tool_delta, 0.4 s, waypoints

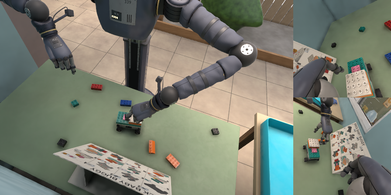R -278 549 536, 0 100 0, 62 0 -78, 28, tips 15 17 124, 15 76 126, 7 44 74, -10 40 66, -21 39 60. L 21 739 422, -2 100 7, 99 1 16, 87, tips 15 5 125, 23 -95 127, 6 -99 126, -10 -40 66, -22 -39 59. Base. Camera 883, 6 81 59, 100 -8 0

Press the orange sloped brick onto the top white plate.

R500500500500500500501t500499500i500501500m500500500r500500500l500500500 L463519494503496448498t500501500i501496498m500501499r501500500l500500500 B500500500
